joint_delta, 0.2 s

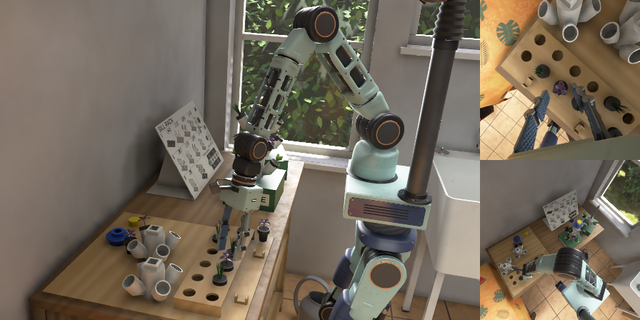R joints -25 34 16 120 -17 16 -3, 383 306 104, 11 17 -98, 83 -56 0, 54. Torso joints 438. Base. Camera 131 1395 790, 20 -91 -36, -97 -23 5

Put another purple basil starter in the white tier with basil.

R478534478490490473510500 B500500500
